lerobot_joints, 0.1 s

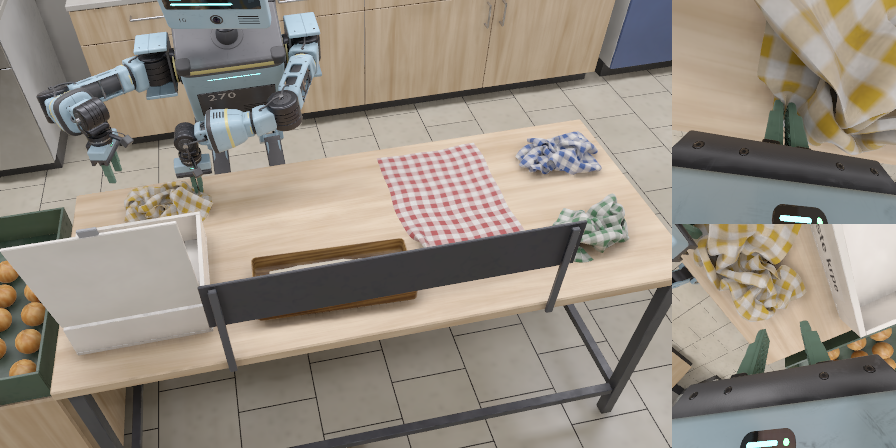R joints 125 62 -73 98 96 -110 -37, 496 -380 204, 1 1 -100, 97 -26 0, 42. L joints 117 -15 -97 78 89 -83 93, 398 -170 14, 0 0 -100, 0 -100 0, 4. Torso joints 365. Base. Camera 1986 21 1386, -69 11 -71, 19 98 -3
{"right_j1.pos": 125.0, "right_j2.pos": 62.4, "right_j3.pos": -73.1, "right_j4.pos": 98.4, "right_j5.pos": 96.2, "right_j6.pos": -109.9, "right_j7.pos": -37.3, "right_grip.pos": 38, "left_j1.pos": 117.3, "left_j2.pos": -15.2, "left_j3.pos": -96.9, "left_j4.pos": 77.5, "left_j5.pos": 88.7, "left_j6.pos": -83.4, "left_j7.pos": 92.8, "left_grip.pos": 4, "t1.pos": 365.4, "forward.pos": 0.0, "left.pos": 0.0, "turn_left.pos": 0.0}

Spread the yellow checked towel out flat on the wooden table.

{"right_j1.pos": 125.0, "right_j2.pos": 62.3, "right_j3.pos": -73.1, "right_j4.pos": 98.3, "right_j5.pos": 96.2, "right_j6.pos": -109.9, "right_j7.pos": -37.3, "right_grip.pos": 38, "left_j1.pos": 117.0, "left_j2.pos": -14.6, "left_j3.pos": -96.9, "left_j4.pos": 78.1, "left_j5.pos": 88.5, "left_j6.pos": -82.9, "left_j7.pos": 91.6, "left_grip.pos": 6, "t1.pos": 365.3, "forward.pos": 0.0, "left.pos": 0.0, "turn_left.pos": 0.0}
